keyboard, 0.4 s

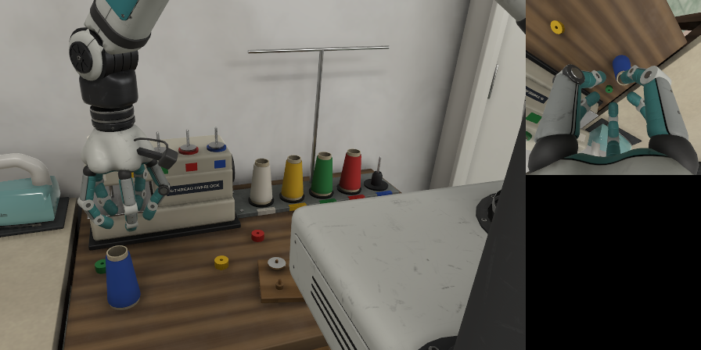R -211 357 587, 0 100 0, -99 0 -13, 48, tips 0 -32 146, 30 -10 146, 19 26 147, -19 26 146, -30 -10 146. Base. Camera 524, 1 44 90, 100 -2 0

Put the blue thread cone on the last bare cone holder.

> a14 f17 s12 x1
